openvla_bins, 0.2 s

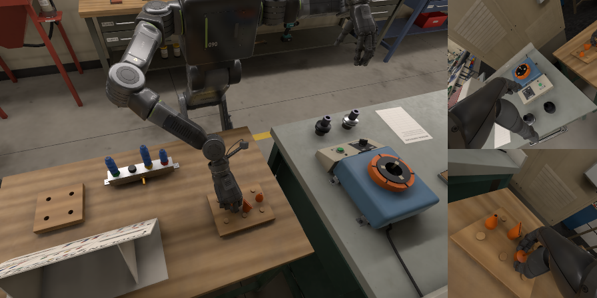R 23 183 838, -5 63 78, 49 70 -53, 21, tips 15 27 125, 24 61 125, 6 63 125, -10 40 64, -21 39 58. L 417 -327 824, -6 62 78, -33 -75 57, 96, tips 15 12 123, 21 -106 124, 4 -106 125, -13 -107 122, -28 -104 102. Base. Camera 1640, 6 -62 -78

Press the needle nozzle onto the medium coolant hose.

128 120 118 128 131 133 13 128 129 128 128 128 128 128 128 128 128 128 127 128 128 127 128 129 128 128 128 128 255 128 128 128 128 128 128 128 128 128 128 128 128 128 128 128 128 128 128
